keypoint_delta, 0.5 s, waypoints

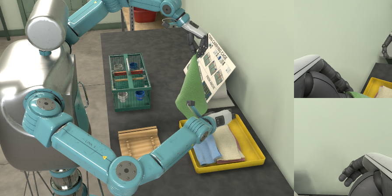R 264 731 865, 5 55 83, 99 -14 4, 50, tips 15 14 124, 21 79 125, 4 80 125. L 206 588 1077, 11 99 -13, -93 15 33, 0, tips 14 -37 125, 22 -50 125, 4 -50 126. Base. Camera 1855, 0 60 80, 100 1 0

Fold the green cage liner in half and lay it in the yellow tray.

R501510502502488506493490506t500499500i500500500m500499500 L491499499493500501488500493t506462480i495525487m501513493 B500500500
